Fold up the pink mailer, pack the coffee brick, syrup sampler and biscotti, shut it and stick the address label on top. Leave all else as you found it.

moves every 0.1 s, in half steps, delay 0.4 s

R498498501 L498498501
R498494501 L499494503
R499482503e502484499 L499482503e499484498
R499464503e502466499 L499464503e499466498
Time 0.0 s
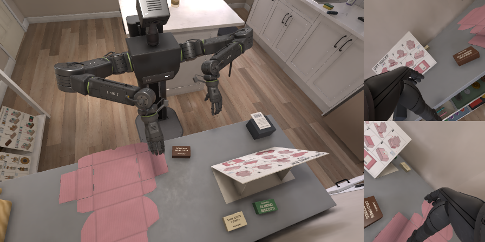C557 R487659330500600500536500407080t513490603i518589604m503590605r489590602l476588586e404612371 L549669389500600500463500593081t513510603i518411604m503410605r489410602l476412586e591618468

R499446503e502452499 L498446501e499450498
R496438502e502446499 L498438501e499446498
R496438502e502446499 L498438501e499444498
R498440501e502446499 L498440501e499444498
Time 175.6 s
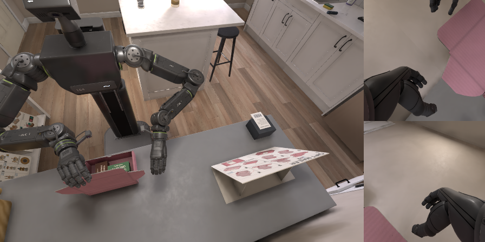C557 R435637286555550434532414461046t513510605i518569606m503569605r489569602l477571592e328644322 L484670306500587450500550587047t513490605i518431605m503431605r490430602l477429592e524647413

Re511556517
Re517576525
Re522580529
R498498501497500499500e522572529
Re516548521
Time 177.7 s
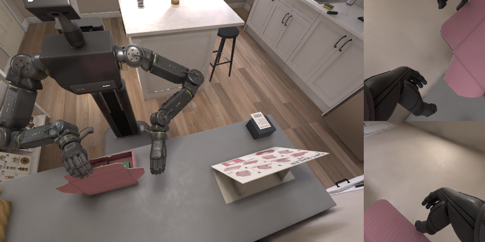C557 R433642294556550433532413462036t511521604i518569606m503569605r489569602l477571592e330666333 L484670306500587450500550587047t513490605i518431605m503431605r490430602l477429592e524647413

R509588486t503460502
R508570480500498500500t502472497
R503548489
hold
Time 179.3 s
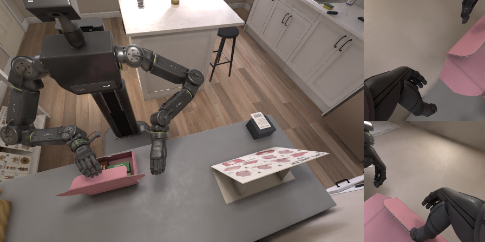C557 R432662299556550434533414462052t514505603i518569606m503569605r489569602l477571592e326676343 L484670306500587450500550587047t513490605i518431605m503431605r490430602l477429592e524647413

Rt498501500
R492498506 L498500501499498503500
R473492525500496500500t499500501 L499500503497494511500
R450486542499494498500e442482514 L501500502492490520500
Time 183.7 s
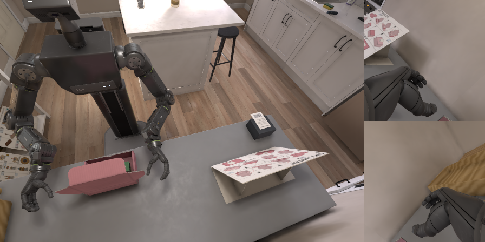C557 R383675272574519435434501425047t513510605i518569606m503569605r489569602l477571592e310682365 L484675299469519407405499531047t513490605i518431605m503431605r490430602l477429592e487690417

R514498506 L485498497e497500490
R523498513500502500500 L476498497
R521498523 L471500506
R514498531 L473498516
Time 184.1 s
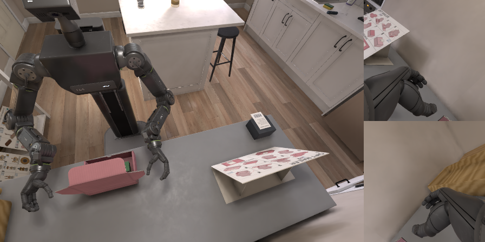C557 R383675272573519435433501425047t513510605i518569606m503569605r489569602l477571592e310682364 L484675299469519407405499531047t513490605i518431605m503431605r490430602l477429592e487690417

R507498539e495504516 L474498527
R508498546t500496500e493504517 L470498534
R512498550t500492500 L462498535t499508500
R520498552t501488500 L455498535t500511500
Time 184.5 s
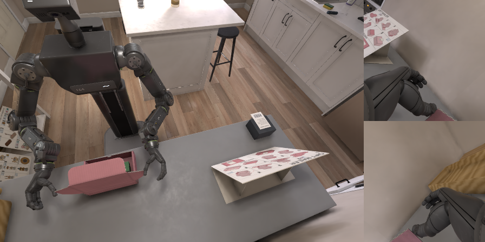C557 R387675274573519434433501426045t513511605i518569606m503569605r489569602l477571592e313683365 L481675299469519407405499531045t513489605i518431605m503431605r490430602l477429592e486691416

R530498554501498502500t501483501 L444498531502502499500t500517501
R539498550505494504500t501480501 L442498523505504497500t500518500
R542496537508488512500t500484500 L446498510515512494500t500514500e507498487
R543496523514480518500 L452496498520520492500e537484472
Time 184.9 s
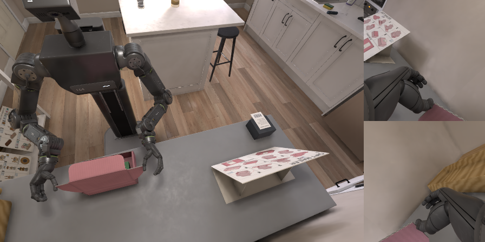C557 R387674281573519434433501426034t512522603i518569606m503569605r489569602l477571592e311684368 L477674305469519407405499531035t512479603i518431605m503431605r490430602l477429592e484692421

R540494511516472521500 L460496489526528489500
R532494506516470521500t501496500 L469494489524530490500t501504500
R517496502510478515500t501498500 L483496493517522493500t501502500
R508496503t501499500 Lt501501500
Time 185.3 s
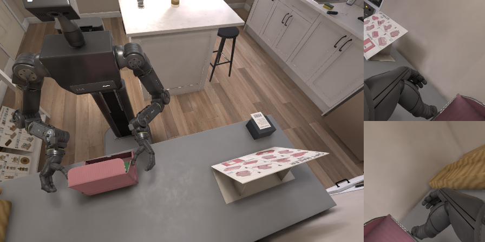C557 R394674289575524438436501423051t512505604i518569606m503569605r489569602l477571592e314686370 L467674308466524409406499535051t512494604i518431605m503431605r490430602l477429592e481694422

Rt501500500 Lt501500500
Rt500501500 Lt501500500
Rt501502500 Lt501499500
Rt501502500
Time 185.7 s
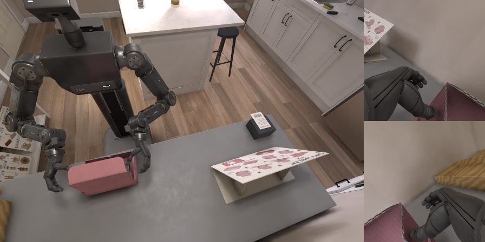C557 R399674290579537452448501415053t513504604i518569606m503569605r489569602l477571592e312682362 L462674306455537419412499548052t512495605i518431605m503431605r490430602l477429592e490689416

Rt501502500 Lt501499500
Rt500502500
hold
Rt500501500
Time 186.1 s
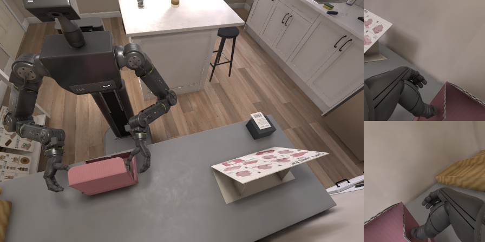C557 R399674290580537452448501414050t513506604i518569606m503569605r489569602l477571592e311681361 L462674306454537419413499549049t513493605i518431605m503431605r490430602l477429592e491689416

Lt500500499
hold
Lt500501500
hold
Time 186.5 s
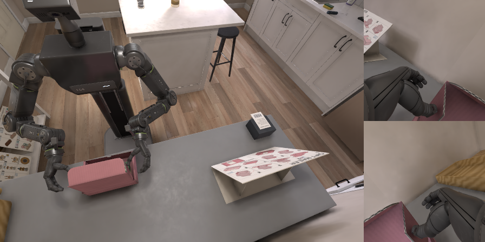C557 R399674290580537452448501414047t513509604i518569606m503569605r489569602l477571592e311681361 L462674306454537419413499549048t513491604i518431605m503431605r490430602l477429592e491689416

Rt500499501r500501500
R502500499503492505500t500497501i500502500m500502500r500502500l500502500 L497498499504508495500t499504500i500498500m500498500r500498500l500498500
R504498495505480513500t499496501e475464470 L497498495512520489500
R506496495507470521500t499495500 L495496491519530484500t499505500
R507494492507464526500 L496496488521536480500
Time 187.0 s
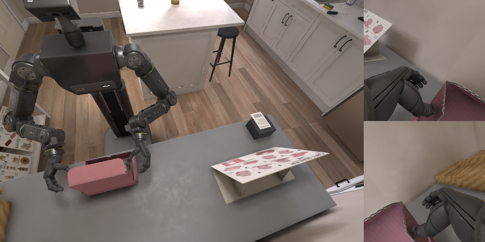C557 R399674290580537452448501414046t513510604i518569606m503569605r489569602l477571592e311681361 L462674306454537419413499549047t513490604i518431605m503431605r490430602l477429592e491689416

R508494494508462528500 L494494489521538480500t500504501
R508494494508462529500 L494494489521538480500
R511494494507460526500 L495494491519540481500
R510496497504460521500t501498499 L494494492514542484500
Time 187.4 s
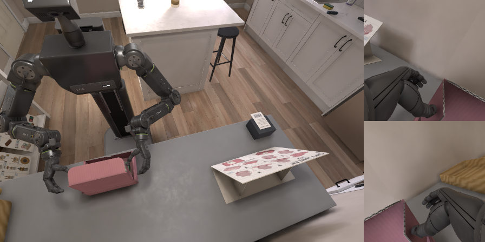C557 R400674289581545463459500409050t512508605i518571606m503571605r489571602l477573591e308676358 L461674305448546428419500559050t512492604i518429605m503429605r490428602l477426592e496685414

R511496499499458516500 L492496493507544487500
R510496502497456513500 L490496494503546489500t501500500
R510496502496454509500t502499500 L489496497502548490500
R512496501495452507500 L489496497500548491500t502499499
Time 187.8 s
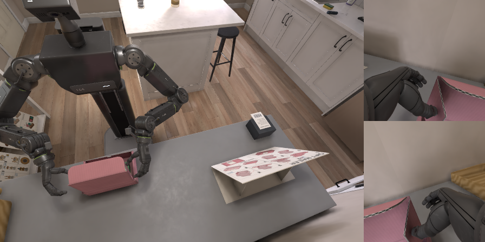C557 R402674289579559484481499402052t511507605i518571606m503571605r489571602l477573591e304666350 L460674304440560447435501576053t512494605i518429605m503429605r490428602l477427592e506675408

R512496501495454507500 L489496497500548491500
R512496501495454507500t502500500 L488496495500546491500
R511496503495454507500 L489496497498546492500
R511498503494454505500t502501501 L488498499496546493500t502499500
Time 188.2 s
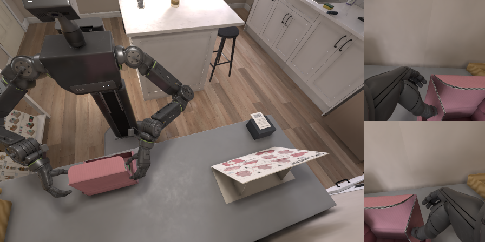C557 R404674289576565504507497400052t512506604i518571606m503571605r489571602l477573591e302658345 L458674303432566467458503591053t511494605i518429605m503429605r490428602l477427592e512666404

R511498508493454504500 L486498503495548494500
R510500511491454500500 L485500506491548496500
R510500515490452498500t501501500 L483500507489548497500
R509500518489452497500 L484502508489548497500t502500501
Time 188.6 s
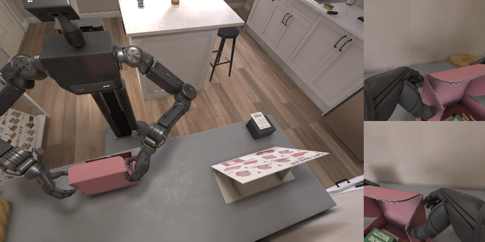C557 R405674290569569522534495406052t513506604i518571606m503571605r489571602l477573591e302652341 L456674303429569486485505599052t512494604i518429605m503429605r490428602l477427592e515660400

R505502522484460495500t500501500 L484504517482538496500
R500506530475472491500 L484508531469522493500
R493512539466484486500 L485514541460510492500t501499500
R490516546460492484500r500495500l500495500e465512536 L486518548453504493500
